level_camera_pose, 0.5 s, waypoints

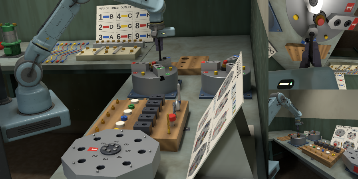R 71 437 1708, 1 100 2, -100 1 -3, 7. Base. Camera 622, -3 35 94, 100 9 0
R518609677501600502400501497007 B500500500

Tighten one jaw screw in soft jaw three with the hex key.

R519609677501600500454500589000
